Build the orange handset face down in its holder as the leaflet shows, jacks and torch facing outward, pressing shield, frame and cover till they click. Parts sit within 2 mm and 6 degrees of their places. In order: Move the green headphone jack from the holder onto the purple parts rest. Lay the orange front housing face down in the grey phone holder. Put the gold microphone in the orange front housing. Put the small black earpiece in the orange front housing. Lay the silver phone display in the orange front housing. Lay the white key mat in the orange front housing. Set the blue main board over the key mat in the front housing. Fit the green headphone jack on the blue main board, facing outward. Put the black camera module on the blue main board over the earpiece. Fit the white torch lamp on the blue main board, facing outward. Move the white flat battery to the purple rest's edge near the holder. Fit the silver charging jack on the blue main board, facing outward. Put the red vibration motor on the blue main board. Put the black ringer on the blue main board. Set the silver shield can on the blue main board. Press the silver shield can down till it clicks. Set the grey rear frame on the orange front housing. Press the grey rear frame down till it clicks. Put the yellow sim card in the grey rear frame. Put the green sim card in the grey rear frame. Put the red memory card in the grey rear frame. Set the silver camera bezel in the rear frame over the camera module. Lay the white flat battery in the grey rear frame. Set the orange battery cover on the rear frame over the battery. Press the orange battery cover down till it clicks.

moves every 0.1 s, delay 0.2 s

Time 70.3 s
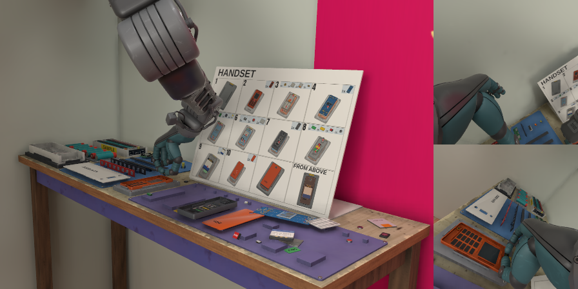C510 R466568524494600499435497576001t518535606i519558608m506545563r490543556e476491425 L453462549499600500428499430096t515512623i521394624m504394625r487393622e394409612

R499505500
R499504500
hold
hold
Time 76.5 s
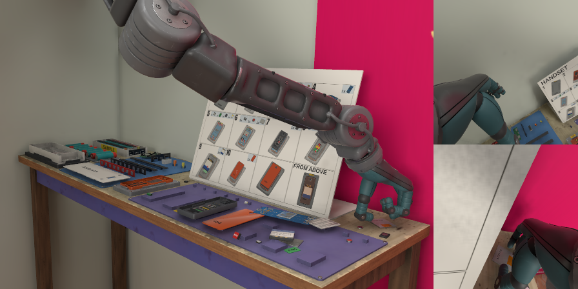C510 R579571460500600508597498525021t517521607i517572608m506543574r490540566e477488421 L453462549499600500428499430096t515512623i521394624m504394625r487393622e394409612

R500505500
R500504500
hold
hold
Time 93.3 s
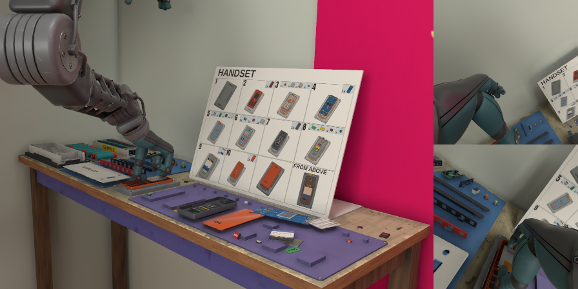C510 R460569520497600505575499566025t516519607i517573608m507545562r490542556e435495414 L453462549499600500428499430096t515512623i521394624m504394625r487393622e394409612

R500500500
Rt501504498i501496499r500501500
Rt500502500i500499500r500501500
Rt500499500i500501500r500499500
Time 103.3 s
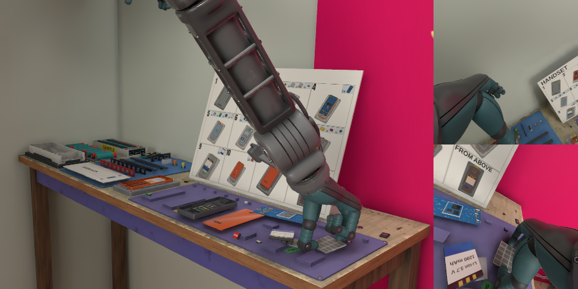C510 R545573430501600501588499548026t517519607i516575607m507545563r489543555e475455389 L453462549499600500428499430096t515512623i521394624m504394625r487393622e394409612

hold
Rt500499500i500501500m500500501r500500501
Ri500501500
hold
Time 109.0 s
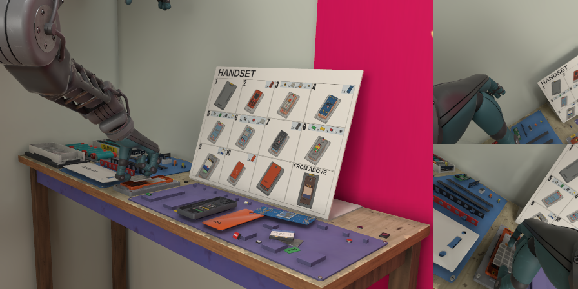C510 R452567511496600508573498568026t516519607i517574608m507545563r490543556e431488404 L453462549499600500428499430096t515512623i521394624m504394625r487393622e394409612

R500506499502499502500
R501506499
R500503500
R500501501
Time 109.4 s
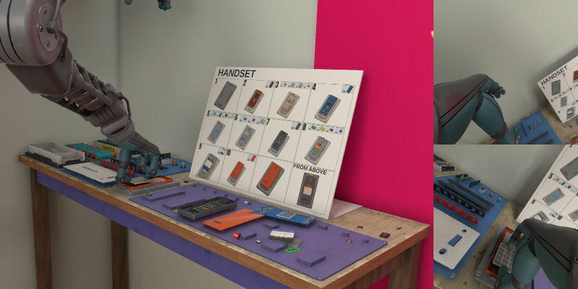C510 R452568511494599509573498569026t516519607i517574608m507545563r490543556e432488404 L453462549499600500428499430096t515512623i521394624m504394625r487393622e394409612

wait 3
Rt500503499i500497499
Rt499500500i500499500
Rt499498501i500502500
hold
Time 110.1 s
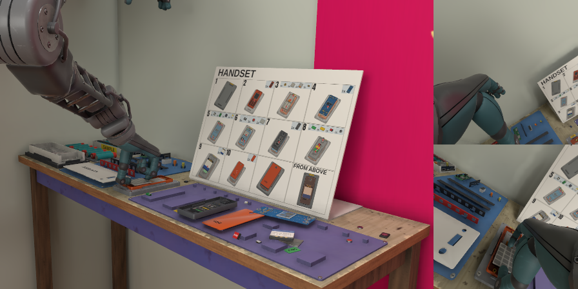C510 R452569511494599510573498568026t516519607i516574608m507545563r490543556e432488404 L453462549499600500428499430096t515512623i521394624m504394625r487393622e394409612

Rt501498500i500503500m500500501r500500501
Rm500499505r500498505
R500499500m500500506r500499505
R500497500m500500506r500499505
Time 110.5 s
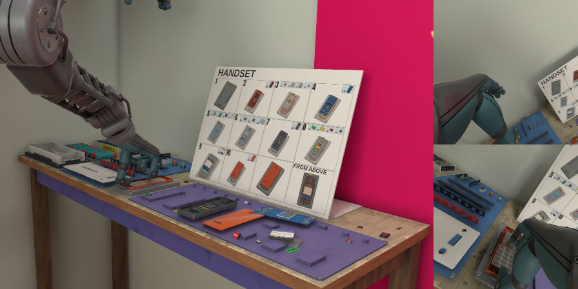C510 R452569511494599510573498568029t516517607i516576608m507545563r490543556e432488404 L453462549499600500428499430096t515512623i521394624m504394625r487393622e394409612

R500492500t499500500m500500506r500499505
R500486500m500499505r500499505
R500487500
R500493500
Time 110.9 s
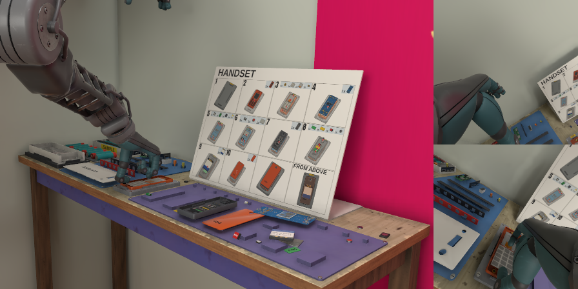C510 R452567511494599510573498568029t517516607i516577608m507544571r490541563e432488403 L453462549499600500428499430096t515512623i521394624m504394625r487393622e394409612

hold
hold
hold
R515494491499507500500t501506500i500495500e503496495
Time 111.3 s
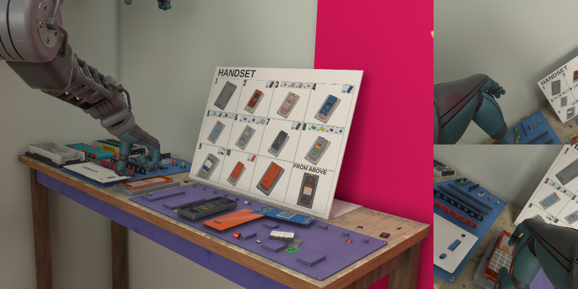C510 R452564511494599510573498568029t516516607i516577608m507544574r490540566e432487402 L453462549499600500428499430096t515512623i521394624m504394625r487393622e394409612

R532488480498515501500
R545488471497521501500i500495500
R549492468496524501500i501495500
R552496467496526500500
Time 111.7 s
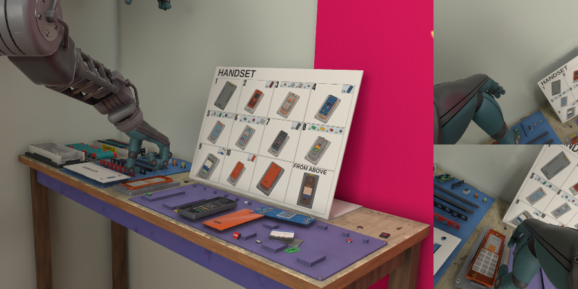C510 R464560504494599509584500554021t517522607i517573608m507544574r490540566e432484400 L453462548499600500428499430096t515512623i521394624m504394625r487393622e394409612

R554498467496526499500t500499500e497502502
R554500466496526499500t500500499i500497499r500500499e500505505
R554501466496526500500t500503500i499500500r500499500e501508508
R553503466497526500500t500502499i500498499r500500499e501512512
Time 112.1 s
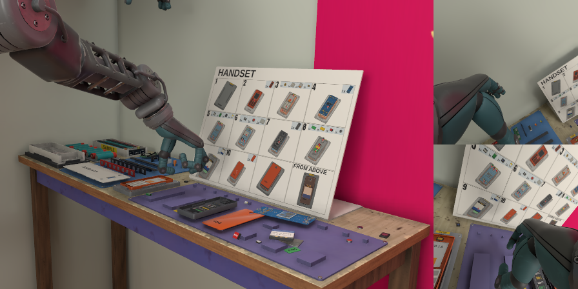C510 R483559492496600506597503525019t517522607i517569608m507544574r490540566e431484399 L453462549499600500428499430096t515512623i521394624m504394625r487393622e394409612

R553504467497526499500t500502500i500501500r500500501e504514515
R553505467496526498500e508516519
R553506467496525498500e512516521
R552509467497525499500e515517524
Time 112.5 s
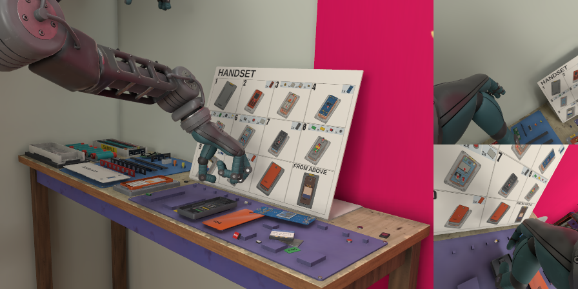C510 R505560478497600503599503487016t517525606i517568607m507544574r490540566e432488404 L453462549499600500428499430096t515512623i521394624m504394625r487393622e394409612

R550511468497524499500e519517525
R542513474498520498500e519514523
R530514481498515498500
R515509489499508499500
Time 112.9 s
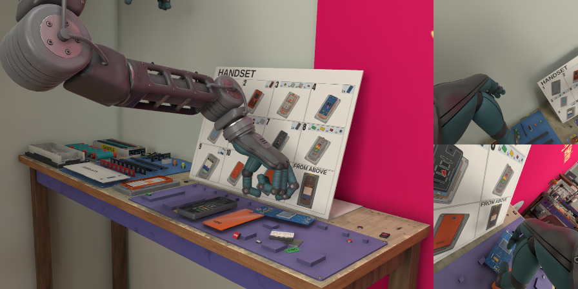C510 R527564465499600500589501454016t517525606i517569607m507544574r490540566e438495413 L453462549499600500428499430096t515512623i521394624m504394625r487393622e394409612

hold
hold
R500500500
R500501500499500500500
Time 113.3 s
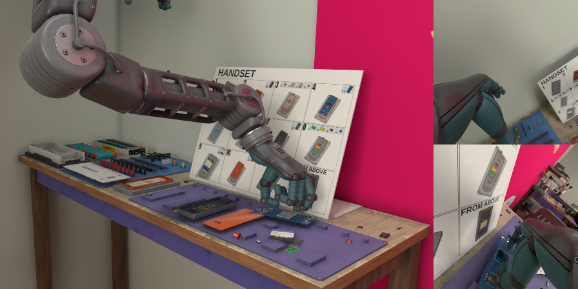C510 R533567461500600499584499445016t517525606i517569607m507544574r490540566e442498418 L453462549499600500428499430096t515512623i521394624m504394625r487393622e394409612

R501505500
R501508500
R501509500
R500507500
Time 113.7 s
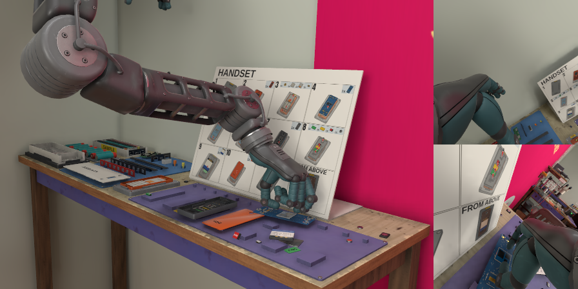C510 R533569461500600498584499445016t517525606i517569607m507544574r490540566e442498419 L453462549499600500428499430096t515512623i521394624m504394625r487393622e394409612

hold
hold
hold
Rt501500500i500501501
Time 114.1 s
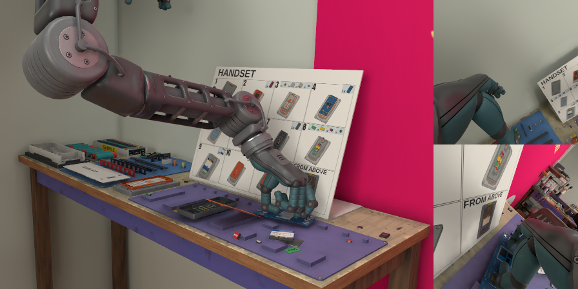C510 R533571461500600498584499445016t517525606i517568607m507544574r490540566e442498420 L453462549499600500428499430096t515512623i521394624m504394625r487393622e394409612

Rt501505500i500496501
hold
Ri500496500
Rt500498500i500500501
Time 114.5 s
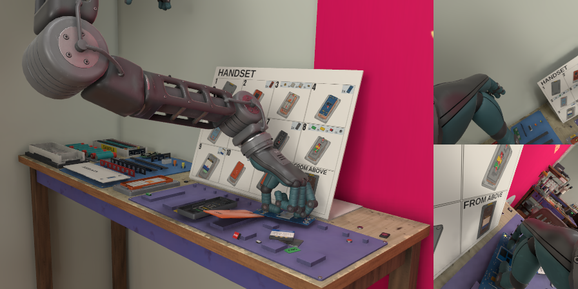C510 R533571461500600498584499445013t517527606i517567607m507544574r490540566e442498420 L453462549499600500428499430096t515512623i521394624m504394625r487393622e394409612

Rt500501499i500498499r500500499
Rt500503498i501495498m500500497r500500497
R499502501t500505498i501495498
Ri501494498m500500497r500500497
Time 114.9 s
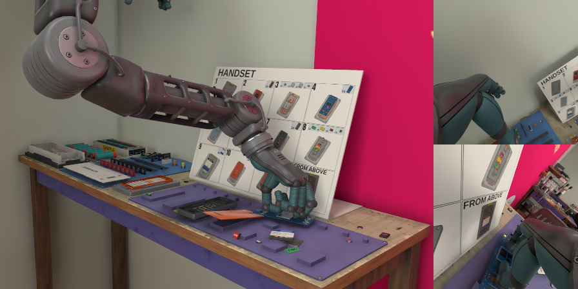C510 R533571461500600498584499445013t517527606i517566607m507544574r490540566e442498420 L453462549499600500428499430096t515512623i521394624m504394625r487393622e394409612

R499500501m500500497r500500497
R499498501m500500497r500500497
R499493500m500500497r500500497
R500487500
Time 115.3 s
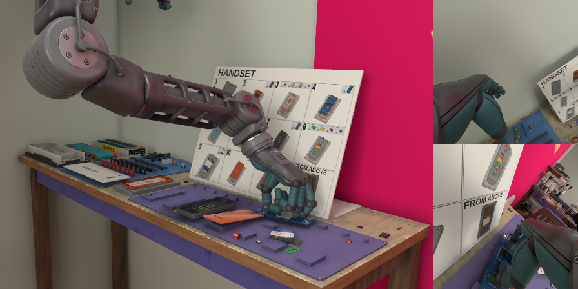C510 R533570461500600498584499445013t517527606i517566607m507544569r490540562e442498420 L453462549499600500428499430096t515512623i521394624m504394625r487393622e394409612

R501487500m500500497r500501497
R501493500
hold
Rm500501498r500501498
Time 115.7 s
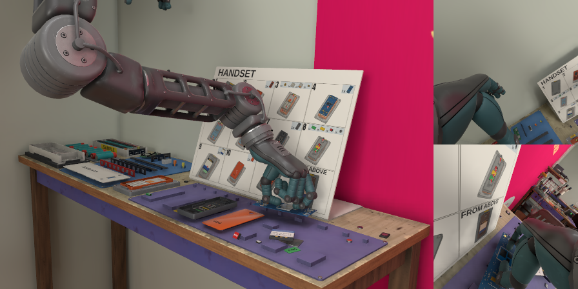C510 R533566461500600498584499445013t517527606i517566608m507544566r490541558e442498419 L453462549499600500428499430096t515512623i521394624m504394625r487393622e394409612

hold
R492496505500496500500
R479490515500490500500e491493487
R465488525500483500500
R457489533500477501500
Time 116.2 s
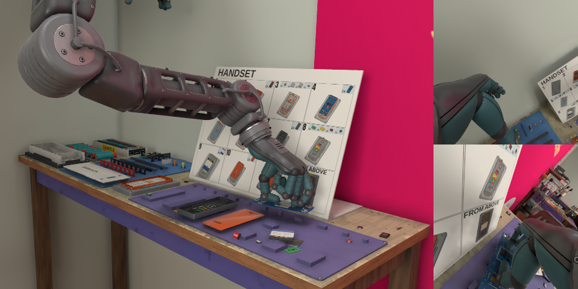C510 R531565462500600498586499448013t517527606i517566608m507545564r490542556e441498418 L453462549499600500428499430096t515512623i521394624m504394625r487393622e394409612

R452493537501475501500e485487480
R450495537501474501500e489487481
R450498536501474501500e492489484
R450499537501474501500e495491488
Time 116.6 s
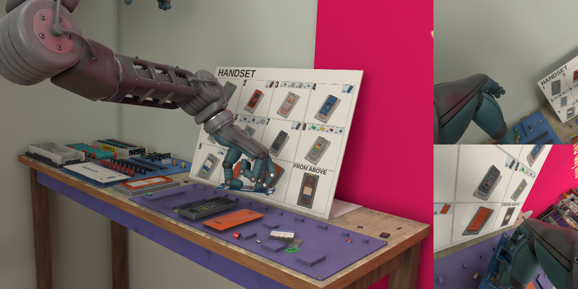C510 R513561476500600498598499478013t517527607i517566608m507545564r490542556e435493410 L453462549499600500428499430096t515512623i521394624m504394625r487393622e394409612

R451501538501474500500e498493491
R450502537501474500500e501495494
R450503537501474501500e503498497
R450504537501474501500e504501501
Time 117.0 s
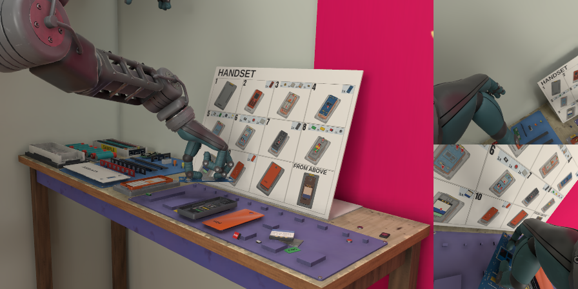C510 R492561491501600499599499516013t517527607i517566608m507545564r490542556e433489405 L453462549499600500428499430096t515512623i521394624m504394625r487393622e394409612

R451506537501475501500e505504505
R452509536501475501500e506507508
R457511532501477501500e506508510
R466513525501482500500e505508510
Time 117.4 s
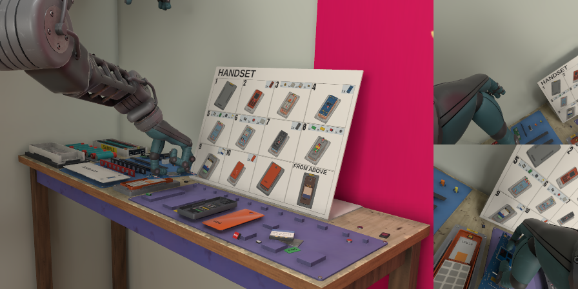C510 R471563506501600500587500550013t517527607i517566608m507545564r490542556e434490406 L453462549499600500428499430096t515512623i521394624m504394625r487393622e394409612

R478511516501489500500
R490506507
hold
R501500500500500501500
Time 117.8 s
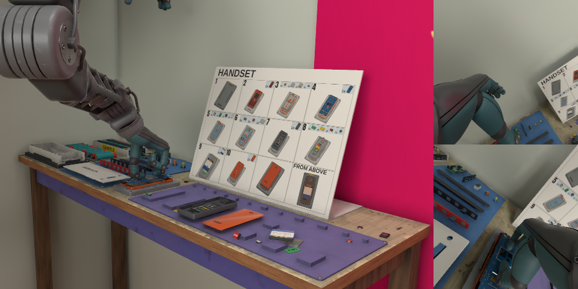C510 R458567515501600501573499568013t517527607i517566608m507545564r490542556e436493410 L453462549499600500428499430096t515512623i521394624m504394625r487393622e394409612

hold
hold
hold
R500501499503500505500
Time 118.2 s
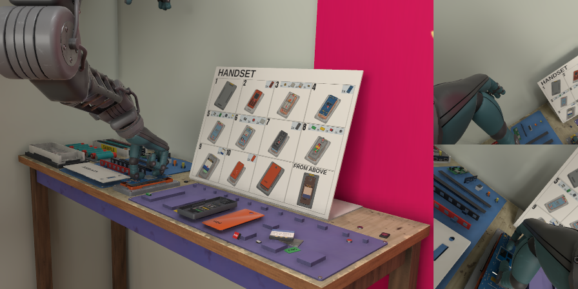C510 R458567516500600501573499568013t517527607i517566608m507545564r490542556e436493410 L453462549499600500428499430096t515512623i521394624m504394625r487393622e394409612

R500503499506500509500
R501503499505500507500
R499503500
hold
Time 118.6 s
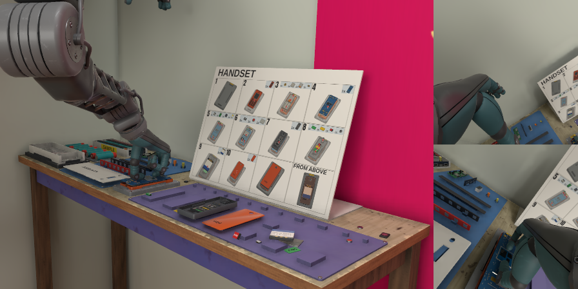C510 R458568515493600505573502569013t517527607i517566608m507545564r490542556e438492409 L453462549499600500428499430096t515512623i521394624m504394625r487393622e394409612

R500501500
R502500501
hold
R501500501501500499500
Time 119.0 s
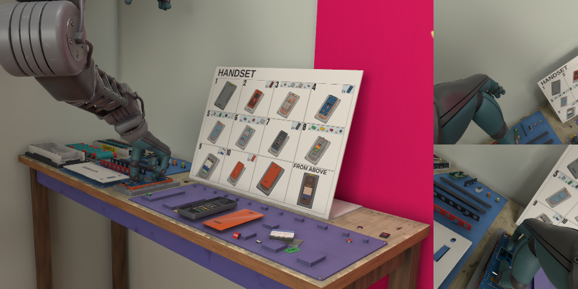C510 R458569515492599506573502569013t517527607i517566608m507545564r490542556e439492408 L453462549499600500428499430096t515512623i521394624m504394625r487393622e394409612

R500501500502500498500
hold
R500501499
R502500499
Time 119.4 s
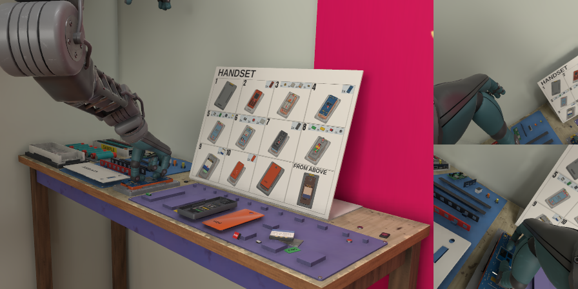C510 R458569516493599508573500569013t517527607i517566608m507545564r490542556e438492408 L453462549499600500428499430096t515512623i521394624m504394625r487393622e394409612

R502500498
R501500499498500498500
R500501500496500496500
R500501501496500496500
